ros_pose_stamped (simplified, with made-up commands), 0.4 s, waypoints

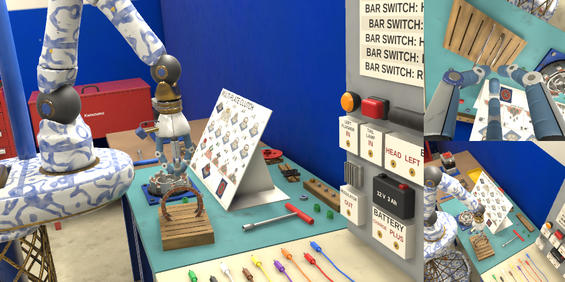R 322 -158 957, 0 0 -100, 13 99 -1, 14, tips 0 -15 147, 12 7 147, -13 7 147. Base. Camera 114 -1289 1355, 25 93 -28, 95 -28 -9
pose: {position: {x: 0.3216, y: -0.1578, z: 0.9573}, orientation: {x: -0.067, y: -0.998, z: 0.003, w: 0.002}}
gripper: {position: 0.0135}
thumb: {thumb_x: 0.0000, thumb_y: -0.0150, thumb_z: 0.1469}
index: {index_x: 0.0122, index_y: 0.0073, index_z: 0.1472}
middle: {middle_x: -0.0130, middle_y: 0.0074, middle_z: 0.1468}
base: {forward: 0.0000, left: 0.0000, turn_left: 0.000}

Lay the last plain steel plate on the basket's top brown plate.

pose: {position: {x: 0.3224, y: -0.1592, z: 0.9239}, orientation: {x: -0.062, y: -0.998, z: -0.001, w: 0.000}}
gripper: {position: 0.0131}
thumb: {thumb_x: 0.0000, thumb_y: -0.0151, thumb_z: 0.1469}
index: {index_x: 0.0123, index_y: 0.0074, index_z: 0.1472}
middle: {middle_x: -0.0130, middle_y: 0.0069, middle_z: 0.1469}
base: {forward: 0.0000, left: -0.0002, turn_left: 0.000}
